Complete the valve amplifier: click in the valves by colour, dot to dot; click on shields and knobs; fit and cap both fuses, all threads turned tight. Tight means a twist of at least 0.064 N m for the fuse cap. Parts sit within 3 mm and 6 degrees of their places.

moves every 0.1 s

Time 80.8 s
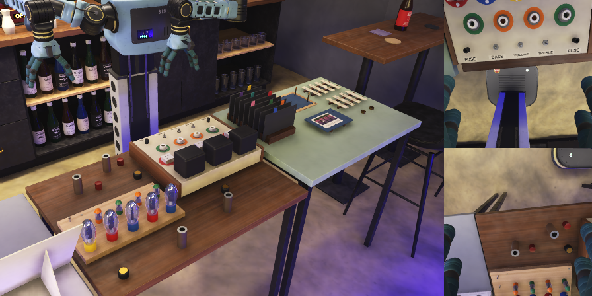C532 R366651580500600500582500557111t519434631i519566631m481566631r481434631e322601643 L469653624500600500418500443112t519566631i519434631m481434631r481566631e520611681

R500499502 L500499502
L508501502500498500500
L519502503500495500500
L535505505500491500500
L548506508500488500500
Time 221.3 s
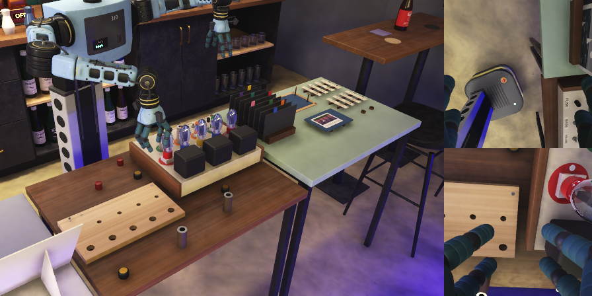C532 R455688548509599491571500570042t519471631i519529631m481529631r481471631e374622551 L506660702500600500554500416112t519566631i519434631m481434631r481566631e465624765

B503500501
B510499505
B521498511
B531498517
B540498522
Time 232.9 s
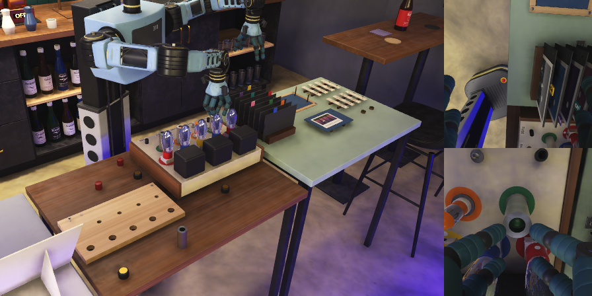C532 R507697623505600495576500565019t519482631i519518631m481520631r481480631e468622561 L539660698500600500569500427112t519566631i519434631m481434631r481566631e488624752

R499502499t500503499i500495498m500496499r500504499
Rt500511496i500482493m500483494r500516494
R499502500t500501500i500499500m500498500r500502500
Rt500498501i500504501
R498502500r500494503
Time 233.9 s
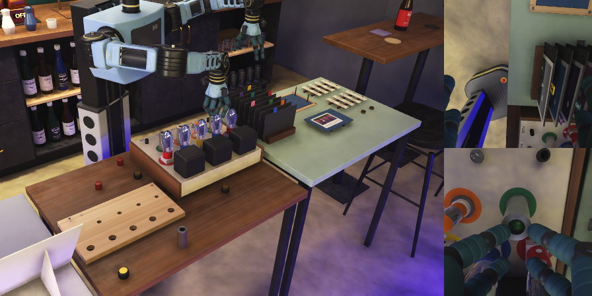C532 R506698623504600495576500565013t519487629i519516631m481516631r481484631e468623561 L538660698500600500569500427112t519566631i519434631m481434631r481566631e488624752

R500514500t500496502
Rt500495503
R500513500i500497499m500498499r500502499
Rt500501501i500489496m500489496r500511496
Rt500507498i500481492m500481492r500519492
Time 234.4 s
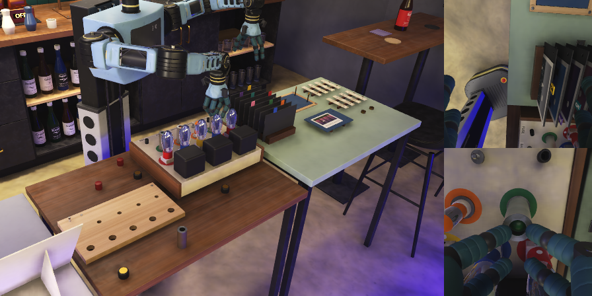C532 R506698623503600496576500565010t519487628i519514630m481511629r481489629e468624562 L538660698500600500569500427112t519566631i519434631m481434631r481566631e488624752

Rt500511496i500476488m500478489r500522489
Rt500510497i500479490m500486493r500515492
R499506499t500508498i500482492m500490495r500511494
R498495499t500502501i500491497m500498499r500502499
R498489499t500496503i500501501m500509503r500491503e500490501
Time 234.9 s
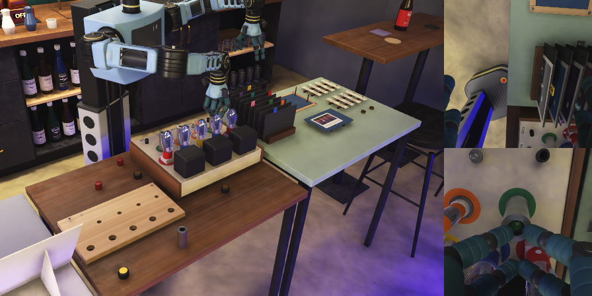C532 R507698623504600496576500565006t518489628i519511629m481506627r481494628e468624561 L539661698500600500569500427112t519566631i519434631m481434631r481566631e488624752

R498489499t500493504i500506502m500512504r500488504
Ri500508502
Rt500497501
Rt500499500
hold
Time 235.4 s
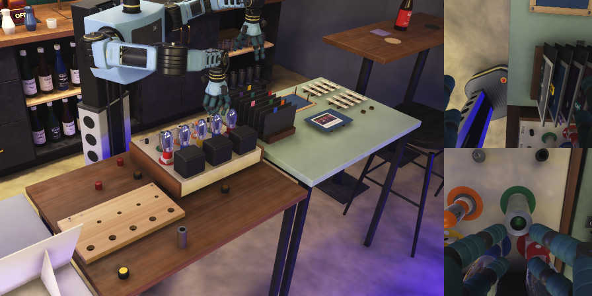C532 R506696623505600495576500565019t518482631i519518631m481517631r481483631e468621561 L539660698500600500569500427112t519566631i519434631m481434631r481566631e488624752

R499498500t500495500i500506500m500506500r500494500
R495488502t500488500i500512500m500512500r500488500
R489475501
R482464488t500493500i500507500
R476459471
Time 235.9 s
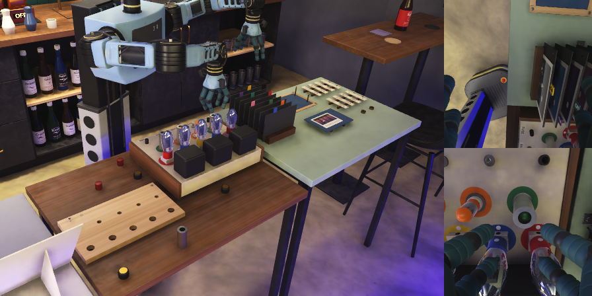C532 R504689623505600495576499565041t518471631i519528631m481528631r481472631e466618559 L539660698500600500569500427112t519566631i519434631m481434631r481566631e488624752

R475465451499500500500e470478457
R476476437
R478488428
R480496425499500500500
R482502424498500500500
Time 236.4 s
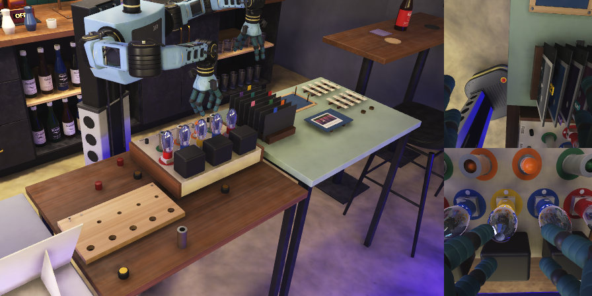C532 R496679597506600495576499565042t518470631i519529631m481529631r481471631e451612537 L539660698500600500569500427112t519566631i519434631m481434631r481566631e488624752

R483506423e446505461
R484509423e445505467
R484511423498500500500
R485514424
R486515424
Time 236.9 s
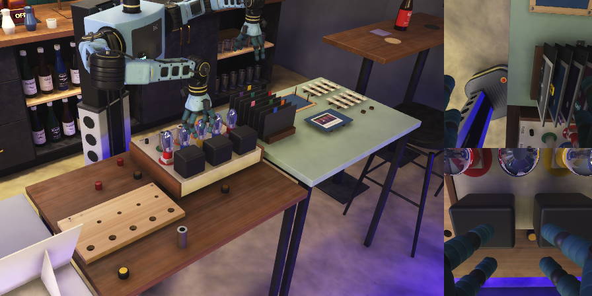C532 R491684562507600493576499565042t518470631i519529631m481529631r481471631e428616522 L539660698500600500569500427112t519566631i519434631m481434631r481566631e488624752

R486517424498500500500
R487519423
R487520424498501499500e464511494
R487522424e472508497
R487523425498500499500
